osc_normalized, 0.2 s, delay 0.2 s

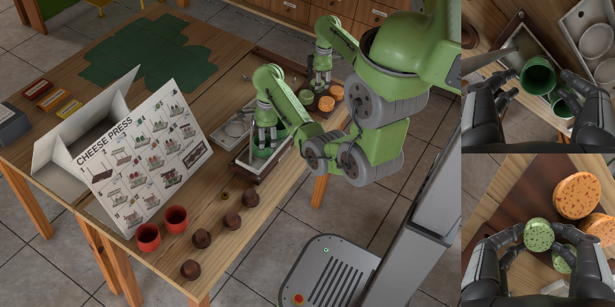R 422 -432 42, 0 0 -100, -67 75 0, 40, tips 19 -28 146, 18 28 146, -18 28 146, -18 -27 146. L 433 -27 100, 1 0 -100, 67 -74 0, 71, tips 19 44 146, 18 -43 147, -18 -43 147, -18 43 147. Base. Camera -14 878 1203, 35 -55 -76, -84 -54 0

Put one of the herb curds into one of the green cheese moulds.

[0.054, 0.101, 0.159, 0.001, 0.002, -0.055, 0.62, 0.000, 0.000, 0.000, 0.000, 0.000, 0.000, 0.000, 0.000, 0.000, 0.000, 0.000, 0.000, 0.219, -0.046, 0.149, 0.001, -0.004, -0.018, -0.13, 0.000, -0.006, 0.000, 0.000, 0.007, 0.000, 0.000, 0.006, 0.000, 0.000, -0.009, 0.000, 0.000, 0.000, 0.000]
